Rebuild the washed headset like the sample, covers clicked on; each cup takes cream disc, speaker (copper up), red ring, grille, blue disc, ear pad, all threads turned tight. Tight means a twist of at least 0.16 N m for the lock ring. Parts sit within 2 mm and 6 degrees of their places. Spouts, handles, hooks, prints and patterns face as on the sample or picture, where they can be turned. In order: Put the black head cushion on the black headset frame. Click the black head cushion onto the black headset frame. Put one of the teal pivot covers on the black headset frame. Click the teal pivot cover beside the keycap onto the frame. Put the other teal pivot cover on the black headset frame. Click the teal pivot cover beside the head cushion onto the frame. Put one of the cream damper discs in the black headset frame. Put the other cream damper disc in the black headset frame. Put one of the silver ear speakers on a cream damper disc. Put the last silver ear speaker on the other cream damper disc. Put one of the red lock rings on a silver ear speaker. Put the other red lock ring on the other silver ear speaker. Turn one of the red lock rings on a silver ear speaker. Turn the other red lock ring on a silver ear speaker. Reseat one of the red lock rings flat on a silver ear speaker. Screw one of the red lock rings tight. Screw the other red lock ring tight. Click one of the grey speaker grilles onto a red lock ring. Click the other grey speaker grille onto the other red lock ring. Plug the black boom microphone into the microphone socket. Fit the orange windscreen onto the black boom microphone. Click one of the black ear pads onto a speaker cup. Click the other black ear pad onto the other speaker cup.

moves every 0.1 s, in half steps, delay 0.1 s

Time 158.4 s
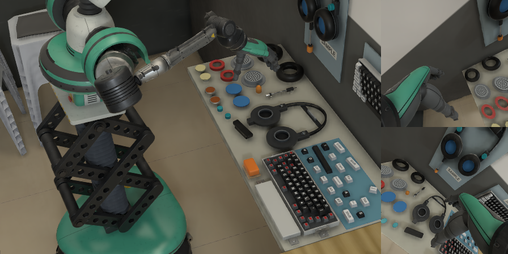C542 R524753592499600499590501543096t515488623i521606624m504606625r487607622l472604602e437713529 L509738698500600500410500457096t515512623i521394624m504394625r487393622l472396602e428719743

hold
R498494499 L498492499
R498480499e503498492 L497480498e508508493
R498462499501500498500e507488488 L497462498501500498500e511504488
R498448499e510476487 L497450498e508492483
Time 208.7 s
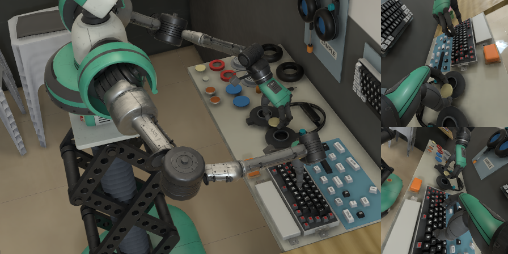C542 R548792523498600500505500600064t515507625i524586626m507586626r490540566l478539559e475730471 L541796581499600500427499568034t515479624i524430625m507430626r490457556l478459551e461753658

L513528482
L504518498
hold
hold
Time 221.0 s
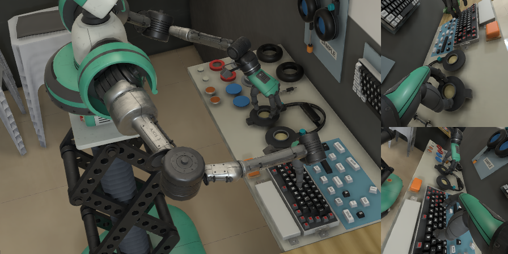C542 R548792523498600500505500600064t515507625i524586626m507586626r490540566l478539559e475730471 L534802604500600499421500562045t515484625i524424625m506424626r490459559l478460555e449758673

L499486502r500500504l500500502
L499470502i500499501m500499500r500500502
L475466516i500499501r500500502l501500502
L442476536i500499500r500500502
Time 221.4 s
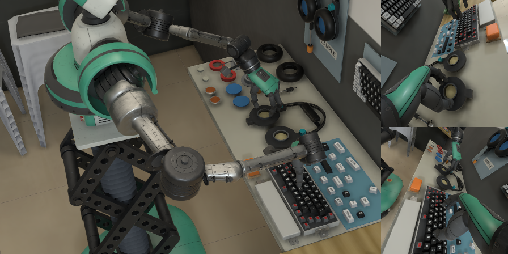C542 R548792523498600500505500600064t515507625i524586626m507586626r490540566l478539559e475730471 L533798605500600499421501562046t515484625i524423626m506423626r490460564l478460557e448757675

L415488553l501500502
L403496562
L399500567
L400500565500502500500
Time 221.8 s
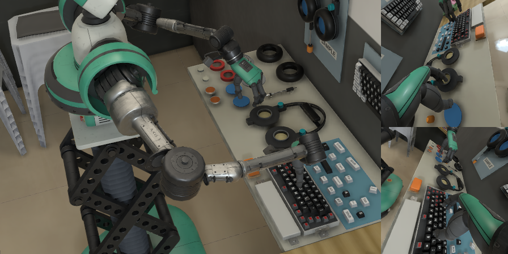C542 R548792523498600500505500600064t515507625i524586626m507586626r490540566l478539559e475730471 L519796614501600499421501561046t515484625i524422625m506423626r490459566l479461559e437756686

L406502562
L409508557
L432522544
L462536524
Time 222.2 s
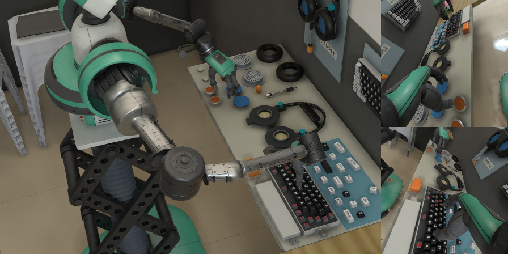C542 R548792523498600501505500600064t515507625i524586626m507586626r490540566l478539559e475730471 L497797629501600499422502562047t515484625i524422625m506423626r490459566l479461559e412747700

L487534510
L498520503
L500508500
hold
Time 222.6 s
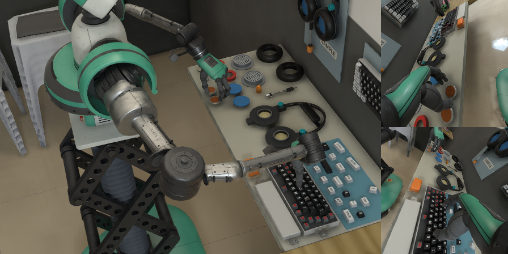C542 R548792523498600500505500600064t515507625i524586626m507586626r490540566l478539559e475730471 L494802631501600499422501562047t515484625i524422625m506423626r490459566l479461559e410747701

hold
hold
hold
L501510498
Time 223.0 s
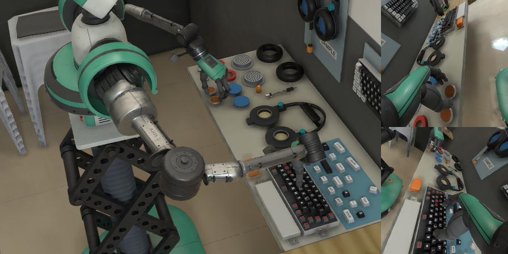C542 R548792523498600500505500600064t515507625i524586626m507586626r490540566l478539559e475730471 L494803631501600499422501562047t515484625i524422625m506423626r490459566l479461559e410747701

L501520498
L500524500500498500500
L499520502t500497500i499503500m500504500
L499514502t500495500i499505500m500506500
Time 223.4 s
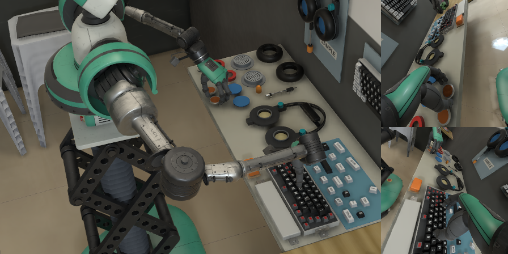C542 R548792523498600500505500600064t515507625i524586626m507586626r490540566l478539559e475730471 L494807630501600499421501562046t515484625i524422625m506423626r490459566l479461559e410749700

L500506500t500495500i500505500m500506500
L500502500t500495500i500505500m500506500
L500502500t500495500i500505500m500506500
Lt500499500i500505500m500501500
Lt501497499i500501500m500502499
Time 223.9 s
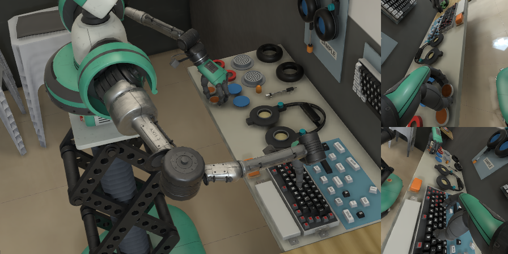C542 R548792523498600500505500600064t515507625i524586626m507586626r490540566l478539559e475730471 L494808630501600499421501561036t515480625i524430626m506430626r490459566l479461559e410749699

Lt501492498i500502499m500504498r500500499l500500499
Lt501490498m500505498r500500497l500500497
Li499503499
Lm500504499r500500497
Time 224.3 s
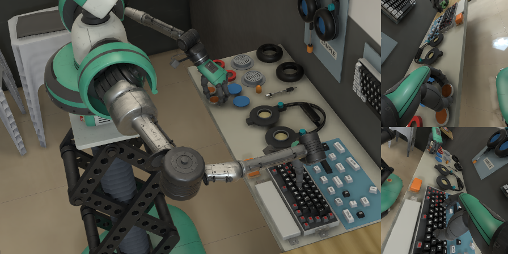C542 R548792523498600500505500600064t515507625i524586626m507586626r490540566l478539559e475730471 L494808631501600499421501561034t515479624i524430625m506430625r490459563l478460557e410749699

L500498500r500500497l501499498
L500482500
L502462497t500492499r500500497l501499498
L514444485
